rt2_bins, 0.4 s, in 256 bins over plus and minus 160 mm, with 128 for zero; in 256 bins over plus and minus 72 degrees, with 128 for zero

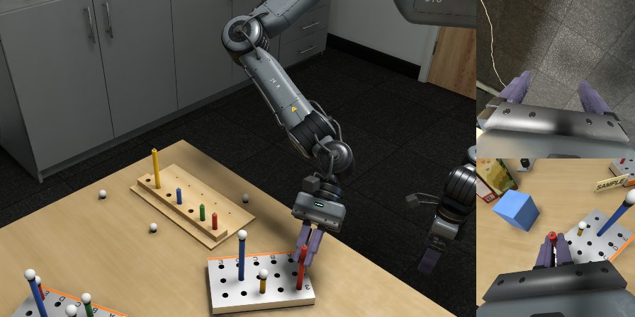R 595 -292 851, 74 -20 -64, -26 -97 0, 11. L 383 2 702, 8 -15 -99, -95 27 -12, 94. Base. Camera 1294 -296 1594, -79 -15 -59, -19 98 1

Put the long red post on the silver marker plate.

0 129 128 124 128 128 128 193 128 128 128 128 128 128 0 128 128 128
